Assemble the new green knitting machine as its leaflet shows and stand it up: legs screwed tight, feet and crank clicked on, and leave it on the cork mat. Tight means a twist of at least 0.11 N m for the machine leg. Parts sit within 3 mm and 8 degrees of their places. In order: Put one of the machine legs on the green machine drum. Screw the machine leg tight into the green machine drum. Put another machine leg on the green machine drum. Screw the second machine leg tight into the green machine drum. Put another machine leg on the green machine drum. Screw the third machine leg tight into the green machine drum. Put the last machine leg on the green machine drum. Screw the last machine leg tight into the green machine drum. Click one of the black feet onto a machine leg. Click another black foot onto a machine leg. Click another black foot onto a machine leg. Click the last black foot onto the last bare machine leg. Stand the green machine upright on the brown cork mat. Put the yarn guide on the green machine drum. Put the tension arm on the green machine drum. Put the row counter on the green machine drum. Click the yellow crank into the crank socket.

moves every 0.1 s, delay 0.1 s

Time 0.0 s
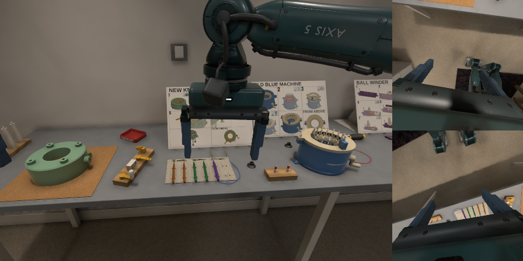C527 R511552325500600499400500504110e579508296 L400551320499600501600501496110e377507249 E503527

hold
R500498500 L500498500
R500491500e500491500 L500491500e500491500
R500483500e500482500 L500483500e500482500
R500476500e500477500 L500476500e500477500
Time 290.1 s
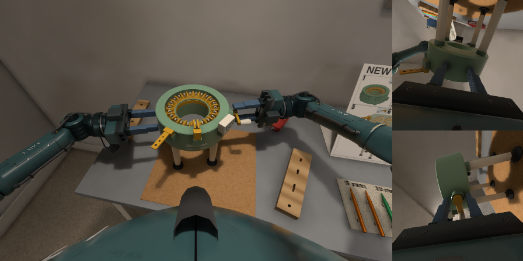C549 R525598352401501484501600499044e600571294 L471595346599500515485500599049e391586269 E500549

hold
R503500501 L497500500
R515499502 L483500498
R527496503 L469500496e486490491
R525484503 L469495492
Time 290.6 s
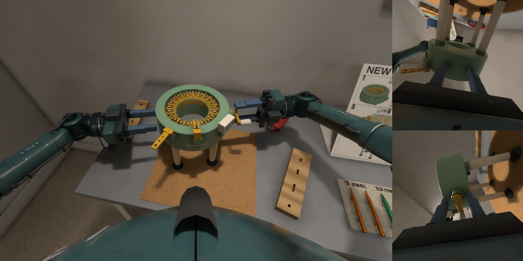C549 R528598352401501484501600499046e600571293 L469595346599500515485500599049e389585268 E500549

R515470502 L478487489
R507457500e517478497 L490475483
R502452499 L501465479
R500449499 L508460476
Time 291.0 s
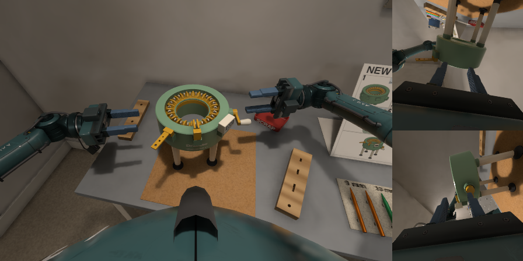C549 R535586353401501484501600499046e606565292 L459590341599500515485500599049e382579262 E500549

R500451500 L509462477
R500470500 L506477486
R500489500 L503492495
L501500500
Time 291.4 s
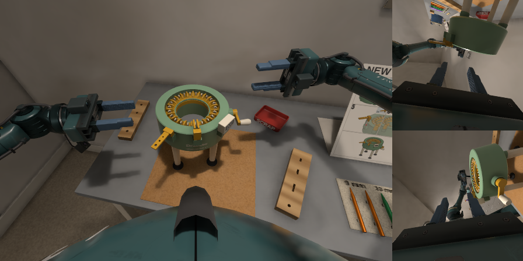C549 R535568354401501484501600500046e610557291 L462576332599500515485499599049e376572257 E500549

hold
hold
hold
hold
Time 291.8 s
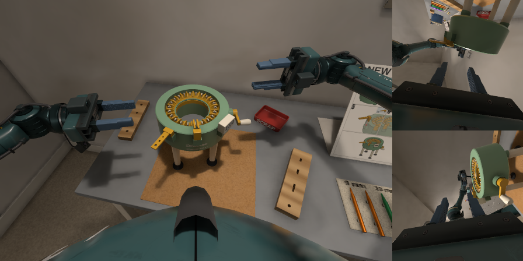C549 R535568353401501484501600499046e610557291 L463576332599500514486500599049e376572257 E500549

hold
hold
hold
hold
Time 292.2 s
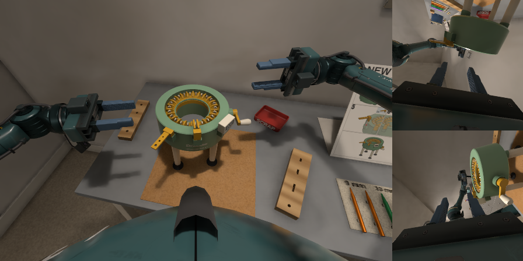C549 R535568353401501484501600499046e610557291 L463576332599500514486500599049e376572257 E500549

hold
hold
hold
hold
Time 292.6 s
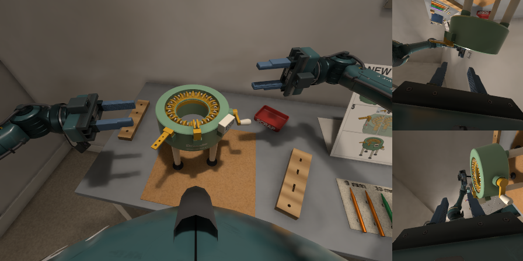C549 R535568353401501484501600499046e610557291 L463576332599500514486500599049e376572257 E500549

done
